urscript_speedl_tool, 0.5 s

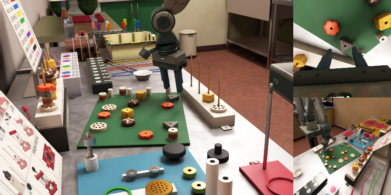R 69 359 1057, 12 99 9, -65 1 76, 49. Base. Camera 422, -2 35 94, 100 5 0

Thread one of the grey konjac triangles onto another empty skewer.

speedl(in_tool([-0.003, 0.026, 0.004, -0.01, 0.02, 0.00]), a=5)
rq_move(140)
set_base([0.000, 0.000, 0.000])
